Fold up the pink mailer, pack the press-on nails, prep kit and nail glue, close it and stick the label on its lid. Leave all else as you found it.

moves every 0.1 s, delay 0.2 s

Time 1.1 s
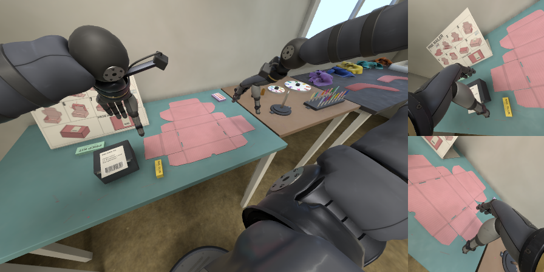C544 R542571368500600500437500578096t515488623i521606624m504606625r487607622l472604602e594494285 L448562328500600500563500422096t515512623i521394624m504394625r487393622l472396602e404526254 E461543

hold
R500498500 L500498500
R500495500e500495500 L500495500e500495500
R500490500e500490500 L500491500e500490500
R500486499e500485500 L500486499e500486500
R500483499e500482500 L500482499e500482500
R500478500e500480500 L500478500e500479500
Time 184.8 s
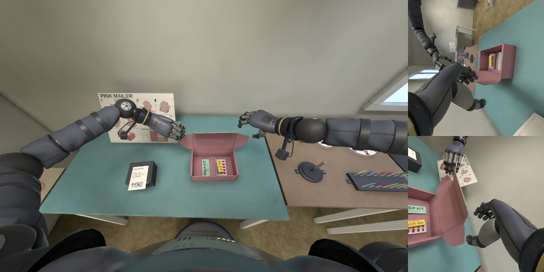C553 R547608339489591539421468553057t515511624i521583626m504583625r487583621l473585609e630537266 L467624347541579546422504562056t515488625i521418626m504418625r488417622l473416609e383580280 E502552

R506501502499493492500e495491504 L506508498
R506502501499493493500e497496503 L507506500
R506502501499493493500e497496503 L507505500
R506501501499493493500e499500502 L507505499
R505501501499493494500e502506500 L506506499
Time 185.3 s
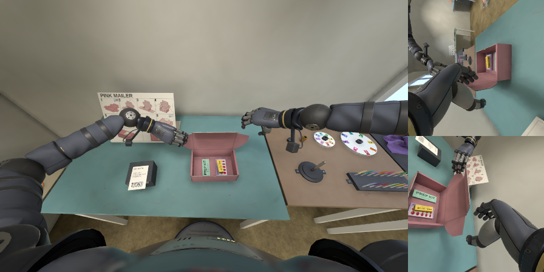C553 R552608340497594535410482541057t515511624i521583626m504583625r487583621l473585609e626527269 L470630344544575549424501565056t515488625i521418626m504418625r488417622l473416609e383583279 E502552

R507503501500488491500e506516499 L510508500
R511505502503481486500e508525499 L516512500
R514509502506476485500e508528498 L516511500
R513512502509473487500e508529496 L509505500
R510513503511472492500e506529497
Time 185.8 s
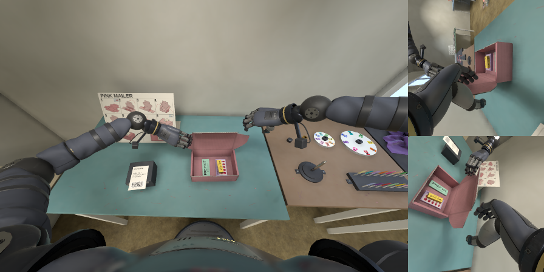C553 R556610341507593536402499520057t515511624i521583626m504583625r487583621l473585609e628533269 L475635344544576549424501565056t515488625i521418626m504418625r488417622l473416609e387586281 E502552

R507515503511471497500e504525498
R506518504510470502500e502524500 L499500499
R505520506509470506500e500526504
R502523508507471510500e494527511
R497526508504472512500e487530521
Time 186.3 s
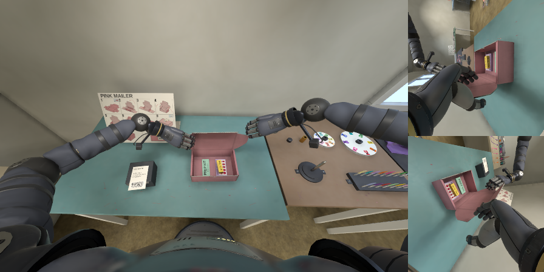C553 R561619343488583554407510464057t515511624i521583626m504583625r487583621l473585609e631551269 L477636344543576549424501565056t515488625i521418626m504418625r488417622l473416609e388587282 E502552

R489525507502478511500e484532522
R480523503501487506500e485530517
R476521500500495502500e488523511
R476518499 L500500499
R482513498
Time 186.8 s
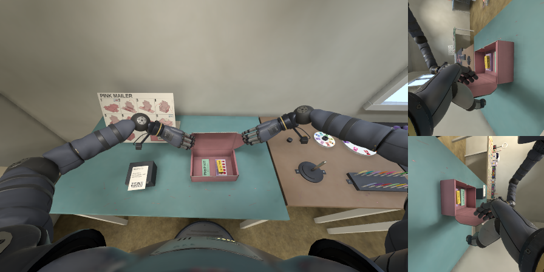C553 R555630346455576547427499432057t515511624i521583626m504583625r487583621l473585609e624564276 L477636344543576549424501565056t515488625i521418626m504418625r488417622l473416609e387587281 E502552

R492506499
hold
hold
hold
R500499498502500500500t500505501i500496500m500495500r500495500l500496500 L500500498502500500500t500495500i500505500m500505500r500505500l500504500
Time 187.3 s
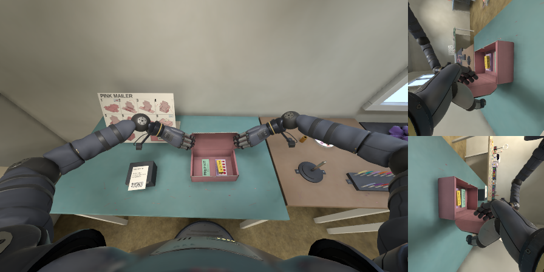C553 R548636346455576547427498432057t515511624i521583626m504583625r487583621l473585609e621569279 L477636344543576549424501565056t515488625i521418626m504418625r488417622l473416609e387587281 E502552

R500500497503500500500 L499500497503500500500
R500500497502500500500t500505501i500496500m500495500r500495500l500496500 Li500505500m500505500r500505500l500504500
Rt500504500i500495500m500495500r500495500l500496500 Lt500496500i500505500m500505500r500505500l500504500
Rt500504500i500495500m500495500r500495500l500496500 Lt500496500i500505500m500505500r500505500l500504500
Rt500499500i500494500m500494500r500495500l500496500 Lt500496500i500506500m500505500r500505500l500504500
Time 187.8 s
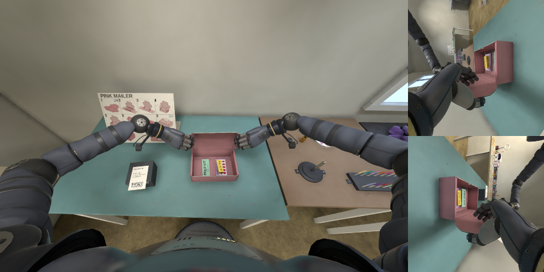C553 R548636345455574549427501432047t515516625i521579626m504577626r487578621l473580609e623569278 L477636343543574551424500565046t515484625i521423626m504423626r488423622l473420609e387587281 E502552

Ri500494500m500494500r500495500l500496500 Lt500501500i500506500m500505500r500506500l500504500
R499500499i500494500m500494500r500495500l500496500 L501500499i500506500m500505500r500506500l500504500
R500500497i500493500m500494500r500495500l500496500 L500500497i500506500m500505500r500506500l500504500
R501500496i500493500m500494500r500495500l500496500 L499500496i500506500m500505500r500506500l500505500
R502500496i500493500m500494500r500495500l500495500 L498500496i500506500m500506500r500506500l500505500
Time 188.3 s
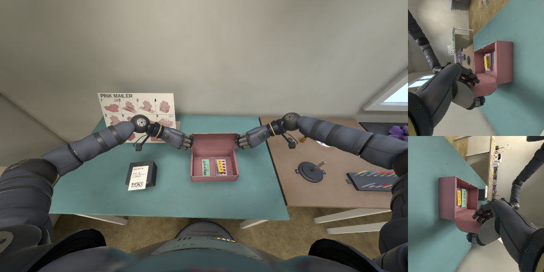C553 R548636345455574549427500432039t515515625i521569626m504568626r487570621l472574609e623568278 L477636343544574551424500565036t515483625i521432626m504431626r488431622l473427609e387587280 E502552

R502500496i500493500m500494500r500495500l500495500 L499499496i500506500m500506500r500506500l500505500
R501500495i500493500m500494500r500495500l500495500 L499499495i500506500m500506500r500500499l500505500
R500500493t500500499i500493499m500494499r500495500l500494500 L500500494i500506500m500506500l500505500
R499500492i500493499m500494499r500498500l500494500 L501500492i500506500m500506500l500506500
R499499492i500494500m500495500r500501500l500494500 L502500491i500506500m500506500l500506500
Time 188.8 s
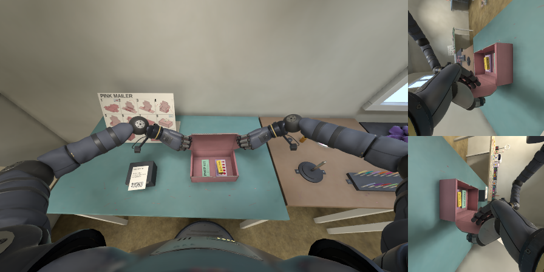C553 R549636342455574549427500432029t515515625i521558626m504559626r487562622l472566610e624568276 L477636341543574551424500565028t515484625i521441626m504440626r488437622l472434609e385587279 E502552

R498499491i500495500m500495500l500494500 L503500491i500506500m500506500l500506500
R497500491t500506500i500500499m500501500r501500500l500499500 L504500491t500490499i500504499m500502499l500501500
R497500492502504502500t501518498i500495497m501499498l500498499 L503500492502497498500t501477496i499508496m500503497r500501500l500502499
R497500493504507503500t502529494i499491495m501497497r500497499l500497499 L502501493504493497500t502467491i499512493m500505496r500502499l501503499
R497500494504508504500t502533491i499487494m501493497r500496499l500498499 L503501493505492497500t502469490i499512494m500505497r500503499l501503499
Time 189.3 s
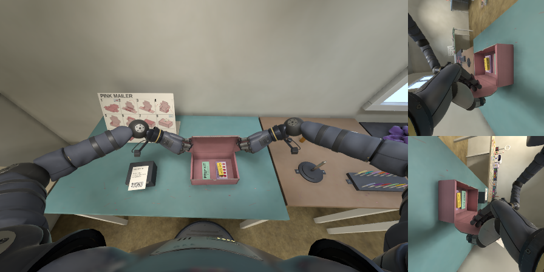C553 R548636338455574550426501432022t515515624i521551625m504553625r488562622l473559610e626568273 L478636336543574552424500565018t516482625i521450625m504447625r488436621l472440610e384587277 E502552

R497501494504509504500t502523493m500494497 L503501494504491497500t502477492i499510496m501511495l501503499
R496501494503512502500t501520493i499490496m500488495l501498500e507497488 L505501495503487498500i499511496m501512495l500501500
R493501495502516501500t501520493i498488496m500487495r500498500l500500501e506494491 L507501496502484499500t502478493i498513495m501513495
R491500496502517501500t502521493i498487495m501486495e504493495 L509501496502483499500t502476492i498513494r500501500
R491500496502517501500t503524491i498486493m502487494l500499500 L510500496502484498500t503475491i498514493m501512495
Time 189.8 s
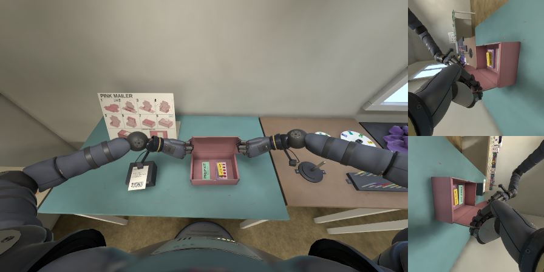C553 R546636335462568563415501448001t516532622i521544622m503552624r488558621l473557609e630568266 L479636334535568565412499548001t516469623i521456623m504449624r488438620l473444609e380587272 E502552

R492500497501515501500t503526490m503487494r500498500 L509500496501485498500t503473490m500512495
R490500497501513501500t503527490m501489495 L508500498501486499500
R489500497501513501500 L507499499502486500500
R490499499502515501500e481464537 L508500499502484500500
R492500500502517500500r500498500e479474534 L509500500502483500500
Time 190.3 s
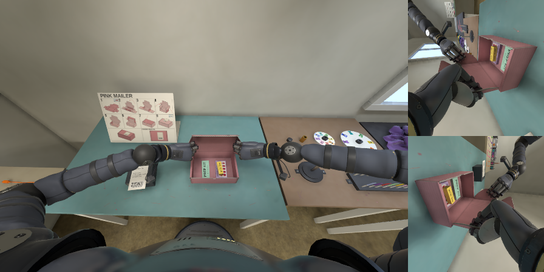C553 R541636333482566573403499477000t516531623i521543623m503546625r488555621l473556609e628557272 L484636332515566574402500520000t516469623i520458623m503454625r488439620l473444609e384599265 E502552

R493501499501518499500e481489528 L510500500501482500500
R494501499501515499500e485499520 L509500500501485500500
R497502499500508499500e493503510 L505500500501492500500
Rt502527490i498486493r500498499
R499500500
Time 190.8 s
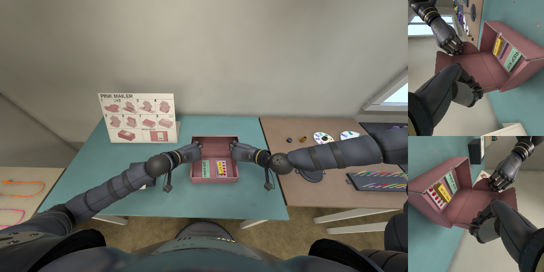C553 R538636333502564577400500502000t516531623i521543623m503546625r488553621l473556609e620551284 L488637332496564576400500494000t516469623i520457623m503454625r488439620l473444609e396614258 E502552

hold
hold
R498504495505500500500e503515496 L502504495505499500500e500499500
R496508491509500500500e506528492 L504507491509499500500e504510480
R497505492507500501500 L503505492507500500500
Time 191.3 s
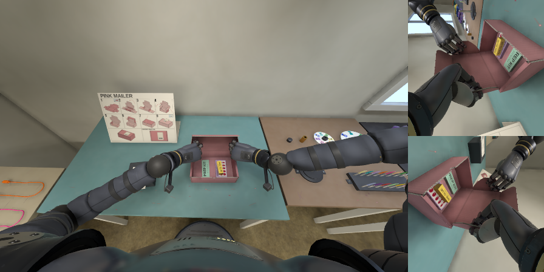C553 R538636333503564577400500503000t516531623i520543623m503546625r487552620l473556609e620551284 L488636332495563577400500493000t516469623i520457623m503454625r488439620l473444609e397615257 E502552

R499503496504500501500 L502502495503500500500i498515492r500501500
R499506495506500500500e503517493 L501505495506500500500
R499511491510500500500t502526490m503490494e505530486 L500511492511500500500
R501516488514500500500e504539482 L500515488514500500500
R502519488516500501500e501539483 L501517487515500500500
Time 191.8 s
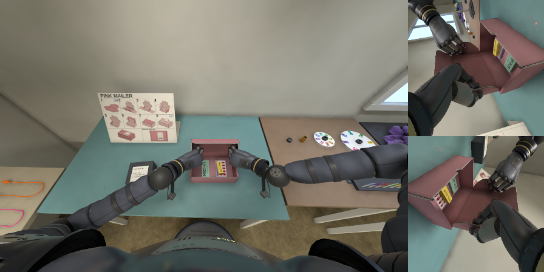C553 R537640328502551586400500503000t516532623i520543623m503545625r487552620l473556609e623565279 L489640328494550587400501493000t517468623i521457623m503455625r488440620l473444609e400619245 E502552

R502520489516500501500e498537484 L501518489516500500500
R501521491515500500500e495534487 L500519492516500501500
R502522493514500500500e492530491 L499519493515500501500
R503521495513500501500t502526490i498485492 L499518494513500501500
R503515497508500501500 L500513496508500501500t501474490i498516491r500501500
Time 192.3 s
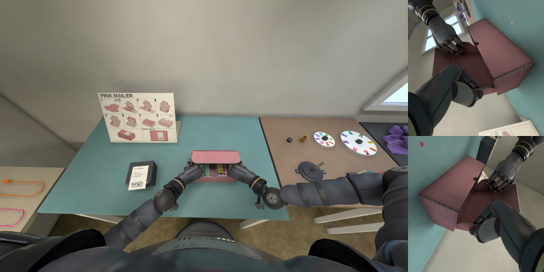C553 R537647324502526597400498503000t515532623i520544623m503545625r487552620l473556609e623580272 L489647323494525597400503494000t517468623i521457623m504455624r488440620l473444609e409624224 E502552

L499506499
Ri497484491m502490493
hold
Rt501518494i498487493m502492495
Rt500507498i499496498m500497498
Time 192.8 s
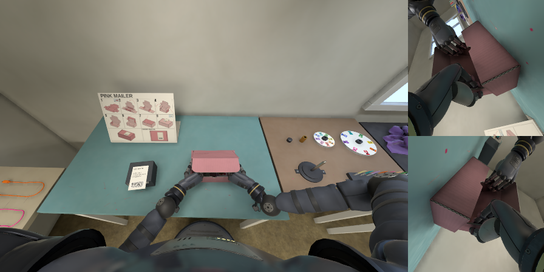C553 R537650322502515599400497502000t515532623i521544623m504545624r487552620l473556609e620587271 L489651321495515599400502494000t516467623i520456624m503454624r488441620l473444609e424626208 E502552

Rt500499500i500501500m499500500r500501500l500501500
Rt500498500i501501501m500502500r500503500l500503500
Rt500497500i500502501m499503500r500504500l500504500 Lt501476491i498518490m502509494r500501500
R501502501t501496500i500503500m499503500r500505500l500505500
Rt500489501i501518501m498521502r500509501l499511500
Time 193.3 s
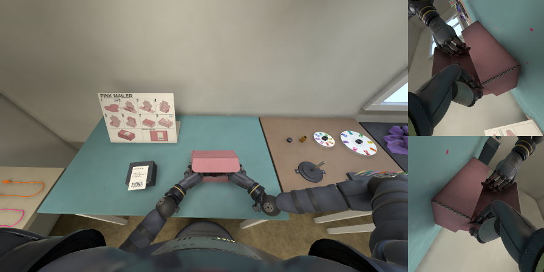C553 R538651322502516599400497502002t515531623i522547625m503548625r487553620l473558609e620587271 L489651321495515599400502494000t516468623i520456624m503454624r488441620l473444609e424626208 E502552

Rt500482501i500531499m499528502r499520502l498517500
Rt500482501i499533498m501525500l500517500
Rt500490500i499519499m502512499r501511501l500513500
Rt500499500i500505501m502505499r501508500
Rt500504500
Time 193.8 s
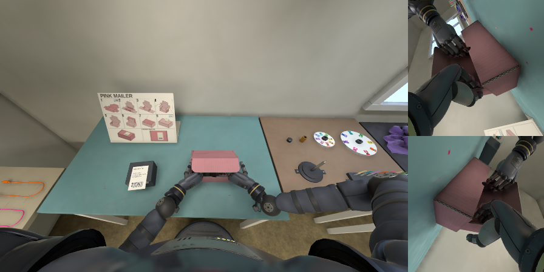C553 R538651322502516599400497502051t515512625i521579624m502576626r487574622l472578609e619587271 L488651321495515599400502494000t516468623i520456623m503455624r488442620l473444609e424626208 E502552

hold
Rt500502500
hold
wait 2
Re504505489
Re507511478 Lt500475490i498519489m502509495r500501500
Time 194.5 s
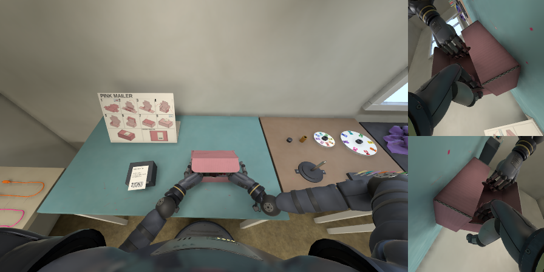C553 R538651322502516599400497502050t515514624i521579626m504579626r488580622l472582609e619587271 L488651321495515599400502494000t516468623i520456623m503455624r488442620l473444609e423626208 E502552

Re507512474
Re505512475
Re504511475
Re502512476
Re501512476
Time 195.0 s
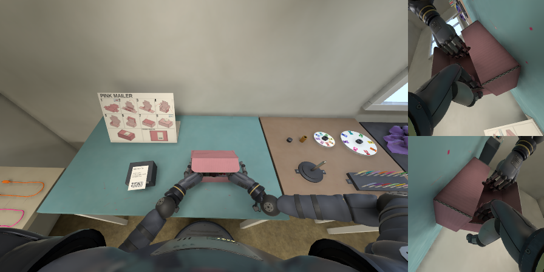C553 R538651322502516599400497503050t515514624i521579626m504579626r488580622l472582609e622592261 L488651321495515599400502494000t516468623i520456623m504455624r488443620l473444609e423626208 E502552

Re500512476
Re498511477
Re497511477
Re496512477
Re494512476
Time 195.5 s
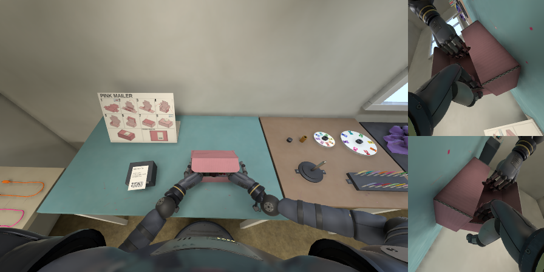C553 R538651322502516599400497502050t515514624i521579626m504579626r488580622l472582609e622600245 L488651321494515599400502494000t516468623i520456623m504455624r488443620l473444609e423626208 E502552

Re493512476
Re492513476
Re490513477 Lt501476491m501508496r500501500
R499499501e489512477
Re488512478
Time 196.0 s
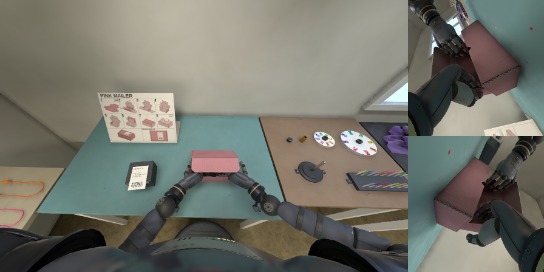C553 R538651322502516599400497502050t515514624i521579626m504579626r488580622l472582609e619605234 L488651321494515599400502494000t516468623i520456623m504455624r488443620l473444609e423626208 E502552

Re487511479 Li498520489m499506497r500501500
R500500500e488510481
Re488508484
Re489507486
Re490506488
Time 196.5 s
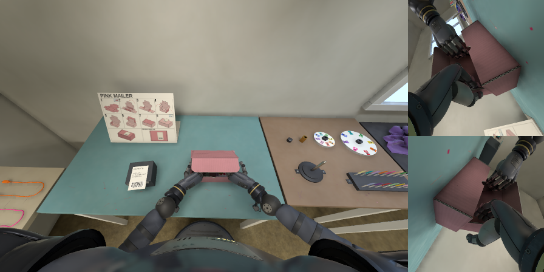C553 R538651322502516599400497502050t515514624i521579626m504579626r488580622l472582609e612612221 L488651321494515599400502494000t516468624i520457623m505455624r488444620l473444609e423626208 E502552

Re491506490
Re492505492
hold
Re493504493
R500500498
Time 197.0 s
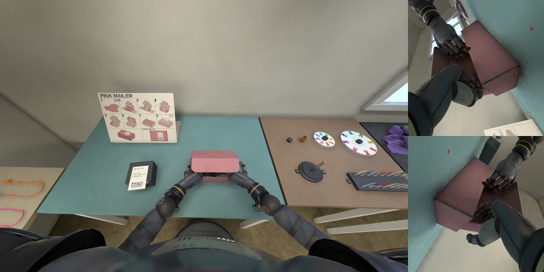C553 R538651322502516599400497502050t515514624i521579626m504579626r488580622l472582609e608615216 L488651321494515599400502494000t516468624i520457623m505455624r488445620l473444609e423626208 E502552

R499499490500502500500
R499497482500503501500
R500494471499503501500
R507489465495502501500
R527480472485502501500
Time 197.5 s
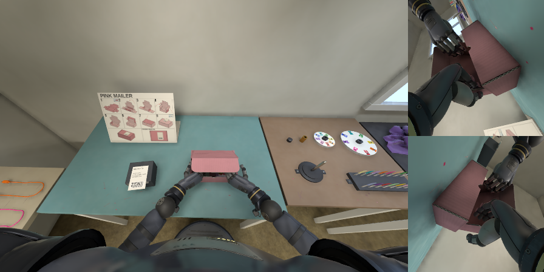C553 R538650316505517599400496505050t515514624i521579626m504579626r488580622l472582609e604615209 L488651321494515599400502494000t516468624i520457623m505455624r488445620l473444609e423626208 E502552

R543471488477503501500
R542466509476508506500e520479498
R533465525478514510500
R520468533481520512500
R507473534483523514500
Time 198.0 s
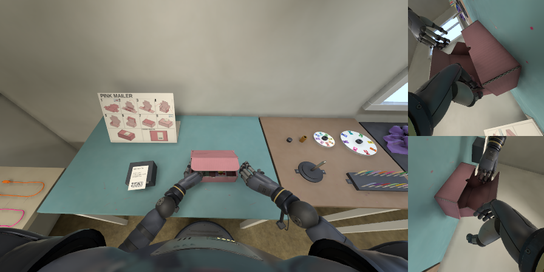C553 R554638310511548587402493516050t515514624i521579626m504579626r488580622l473582609e612602197 L488651321494515599400502494000t516468624i520457623m505455624r488445620l473444609e423626208 E502552

R497478531484524514500 L500501500t502475491m500506496r500501500
R491482526485524513500
R485487520485524514500
R479490514484524514500e449522551
R472493509484523514500e466511550
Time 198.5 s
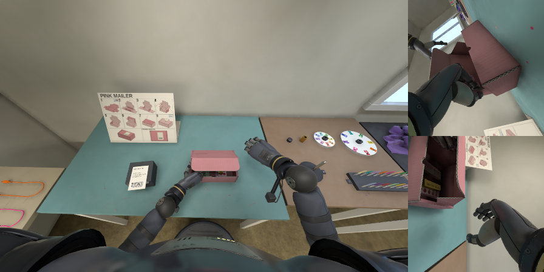C553 R556626325526577558422481560050t515514624i521579626m504579626r488580622l473582609e587626214 L488651321494515599400502494000t516469624i520457623m506455624r488445620l473444609e423626208 E502552

R468494504484523514500e478504548
R463496499484524514500e479500545
R457496495484524514500e477497543
R452496491484524514500e478494542
R450496488485523513500e476493538
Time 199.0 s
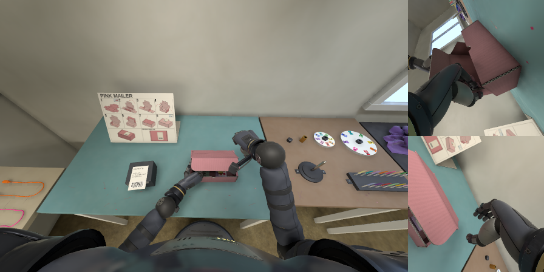C553 R538623326520596520462489592050t515514624i521579626m504579626r488580622l473582609e568632241 L488651321494515599400502494000t516469624i520457623m506455624r488445620l473444609e423626208 E502552

R453501487487520512500e469495523 Lt503475491i498520488r500501500
R461507488489516510500e475497510
R477515492493509506500e492500498
R493519497
R500514499499501501500
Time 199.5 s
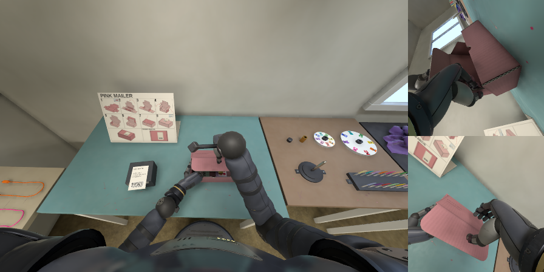C553 R514624319502600492498508600050t515514624i521579626m504579626r488580622l473582609e554630257 L489651321494515599400503494000t516468624i520457623m506455624r488446620l473444609e424626208 E502552

hold
hold
hold
hold
Lt502482495i498514492m499504498
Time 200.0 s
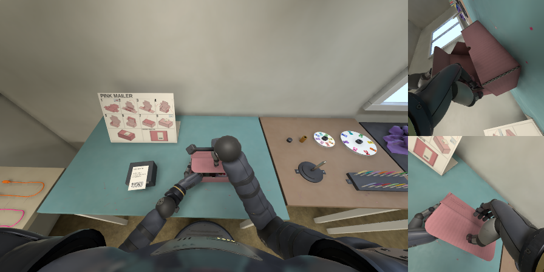C553 R513629318500600491500509600050t515514624i521579626m504580626r488580622l473582609e555630254 L488651321494515599400502494000t516469624i520457623m506455624r488446620l473444609e424626208 E502552

Lt501495499i500504498m500501500
Lt500501500i500499500m500499500r500499500l500499500
Lt500502500i500498501m501498500r500497500l500497500
Lt500503500i500497501m501497500r500496500l500496500
Lt500504500i500495501m501494501r500495500l500495500
Lt500510500i499482501m501480502r500488501l500491500
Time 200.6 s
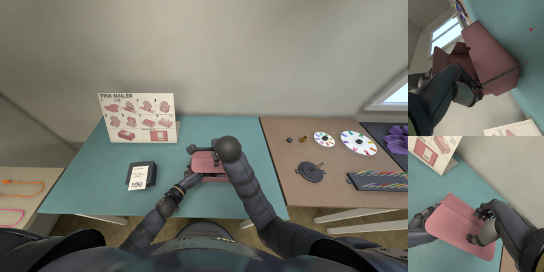C553 R513629318500600491499509600050t515514624i521579626m504580626r488580622l473582609e555630254 L488651321494516599400502494002t516471624i521454624m506453624r488445620l473442609e423626208 E502552

Lt499506500i500478501m500483501r500491501l500491500
Lt499501500i500483501m499489500r500493501
Lt499495500i501492500m497496499l499497500
Lm498498500
Lt500497500m498498500
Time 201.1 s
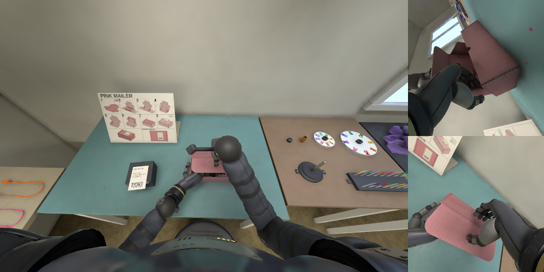C553 R513629318500600491499509600050t515514624i521579626m504580626r488580622l473582609e555630254 L488651321494516599400502494027t515477624i521434626m506435625r488433621l473431609e423626208 E502552

L500499498
L499498491500499499500
L497497482499499498500
L494492470496499499500
L487486465493499499500
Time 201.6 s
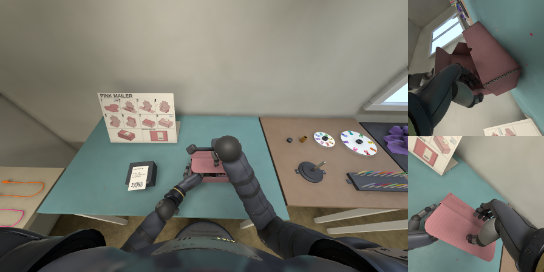C553 R513629318500600491499509600051t515514624i521579626m504580626r488580622l473582609e555630253 L488651318494516599400504493026t515474624i521433626m504433625r488433621l472430609e424626206 E502552

Rt499501500 L477482476488500499500
L469480491484500499500e426476532
Rt499499500 L467480501481500499500e434473541
L474485516479502499500e442474561
L481488531478503498500
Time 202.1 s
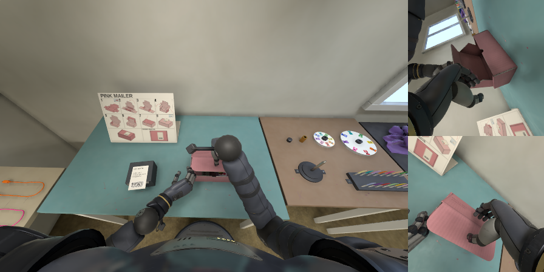C553 R513629318500600491499510600049t514515624i521579626m504580626r488580622l473582609e555630254 L477643307493537593400504492026t515474624i521433626m504433625r488432621l473430609e402615205 E502552

L487492539478502498500
L496497541479502498500
Rt501499500 L502499540480502497500
Rt501500500 L508500540478503496500
L517503542474503495500
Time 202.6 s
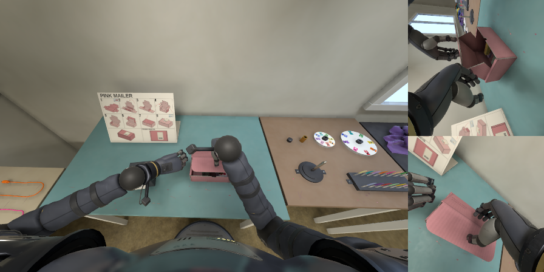C553 R513629318500600491499509600051t514514624i521579626m504580626r488580622l473582609e555630253 L470640323499570571400504495026t515474624i521433626m504433625r488432621l472430609e380601243 E502552

L526505542472503495500e532501562
L534507539470504495500e544507558
L539509534470504495500
L542510529471504495500
Rt500501500 L541512524473503495500
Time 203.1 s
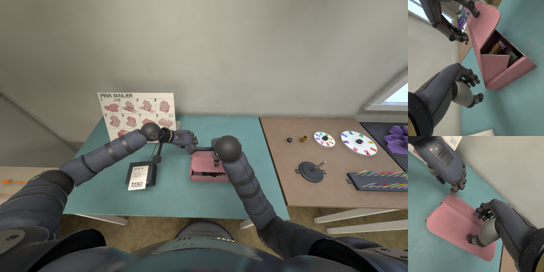C553 R513629318500600491499509600051t515514624i521579626m504580626r488580622l473582609e555630254 L482644344509596527401510497026t515474624i521433626m504433625r488432621l472430609e392598277 E502552

L536511519476502496500
L531511516479502497500
L526514511483502497500
L517523501489501498500
L508528493495500500500
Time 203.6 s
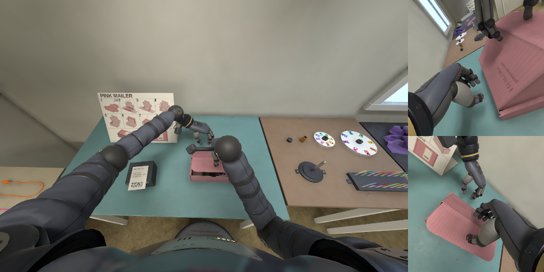C553 R513629318500600491499509600051t515514624i521579626m504580626r488580622l473582609e555630254 L503650353517597480401517498026t515474624i521433626m504433625r488432621l472430609e426599299 E502552

L501523490
L498514491500499500500
L499506495
hold
L500500500i500499500
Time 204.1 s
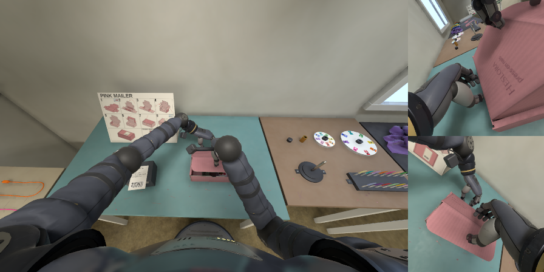C553 R513629318500600491499509600050t515514624i521579626m504580626r488580622l473582609e555630254 L506661349518595473402518497026t515474624i521433626m504433625r488432621l472430609e437601299 E502552

Rt499501501
R500503501501501500500
R499509503503502500500
R499514504506503500500t500502500
R500515503511502500500
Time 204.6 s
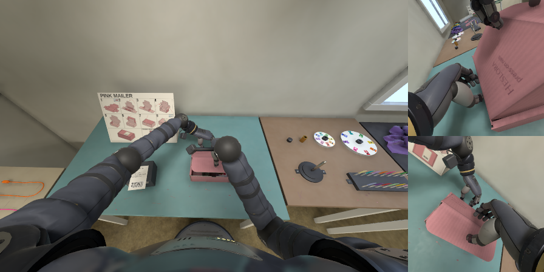C553 R513630318500600492500508600051t514513625i521579626m504580626r488580622l473582609e555630253 L506661349518595473402518497026t515474624i521433625m504433625r488432621l472430609e436602299 E502552

R501516502515501499500t501504499e523504477
R501518502515500499500t502505499e528502480
R500520501513500500500e526501480
R500521501512500500500t502507500
R501521499513500500500t502507500
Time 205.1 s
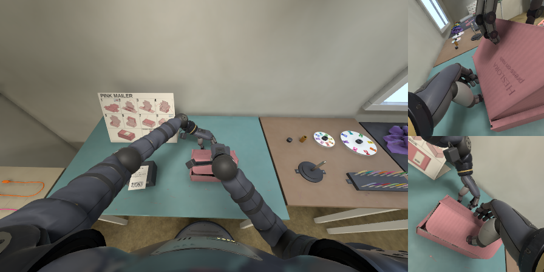C553 R513638321501599513503487599054t514511624i521579626m504580626r488580622l473582609e564632244 L506661350518595473402518496026t515474624i521433625m504433625r488432621l472430609e436602299 E502552

R500519496515500500500t502508500
R500518493516500500500
R500516491517500499500t502508500
R500512491515500499500t501507499
R500507495509500500500
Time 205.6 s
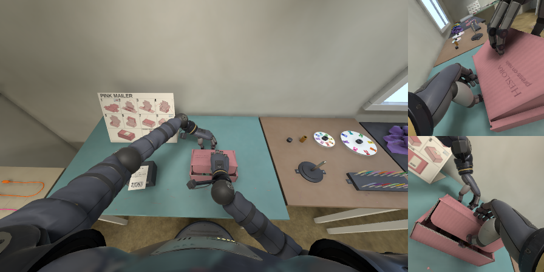C553 R513647319501592538503462592051t515514624i521580626m504580626r488580622l473582609e573632231 L506661350518595473402518496026t515474624i521433625m504433625r488432621l472430609e436602299 E502552

R500503499
Ri499498499m501498499
Rt500503500i499497499
R501501500497500500500m501497499
R503500499491500500500t500502501
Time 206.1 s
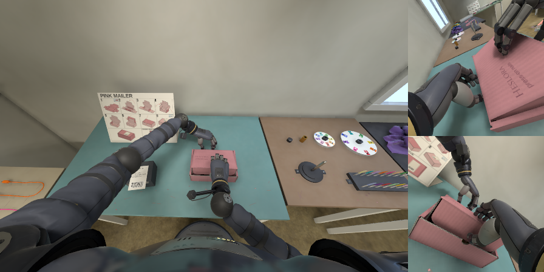C553 R513649317502588548502452588049t515516624i521580625m504581625r488580622l473582609e576631224 L506661350518595473402518496026t515474624i521433625m504433625r488432621l472430609e436602299 E502552

R504500499486501501500i500497500m500497500e497501512
R505501498484501501500
R504502498483500500500i500498500m499499500r500496500l500496500
R503502499483500500500t500507499i500497500m499498500
R501503499483500500500t500505499i500498500m499499500e490502518
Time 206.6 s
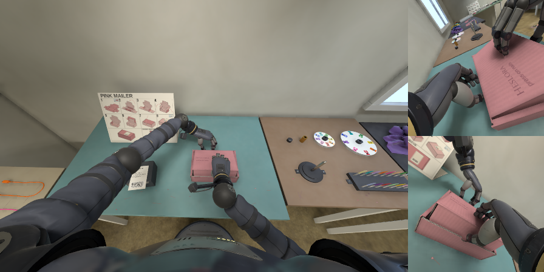C553 R514649315501596529503471596050t515515625i521579625m505582625r488580622l473582609e575632228 L506661349518595473402518497026t515474624i521432626m504433625r488432621l472430609e436602299 E502552

R500505499483500500500i500497500m500497500r500497500l500497500e496500524
R500508500485500501500t500501500i500498500m500497500e500498525
R501511500488500501500
R500511499491500500500t499500500
Rt500495500i500501500r500506500l500506500
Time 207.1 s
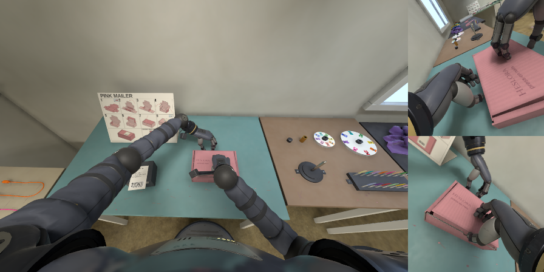C553 R514652314500600501503499600046t515519624i521578625m504582625r488574622l473576609e572632239 L506661349518595473402518497026t515474624i521432626m504433625r488432621l472430609e436602299 E502552

hold
R500501500t500496500i501502500
Rm500499500l500501500
hold
hold
R501487501500499500500t500505500i500496500m500493500r500493500l500494500e505498511 L498481504501499500500
